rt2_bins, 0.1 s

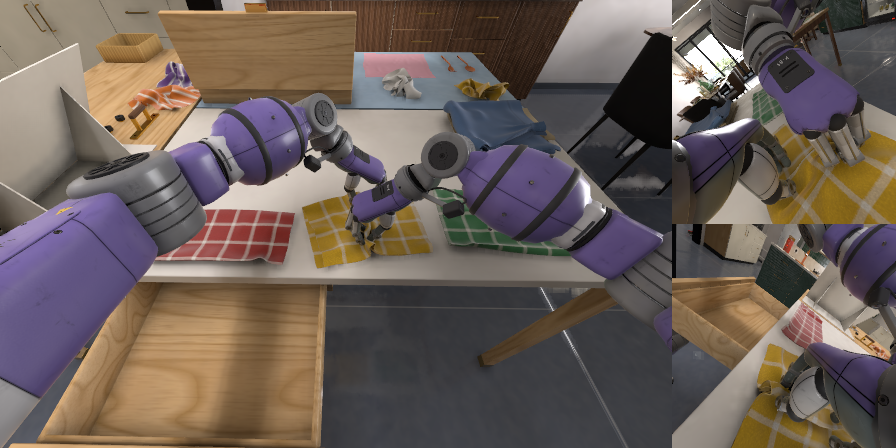R 504 -67 819, 0 2 -100, 0 100 2, 1, tips 15 42 122, 20 58 125, 4 57 125, -13 53 121. L 599 -65 829, 0 -1 -100, 0 100 -1, 18, tips 15 -30 124, 21 -64 125, 4 -64 125, -12 -64 122. Base. Head 0 50. Camera 179 0 1252, 64 0 -77, 0 -100 0

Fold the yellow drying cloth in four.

0 128 128 129 128 128 128 255 128 128 128 128 128 128 128 128 128 128 128 128 128 128 128 128 128 128 185 128 131 128 128 125 128 128 124 128 128 126 128 128 128 128 128 128
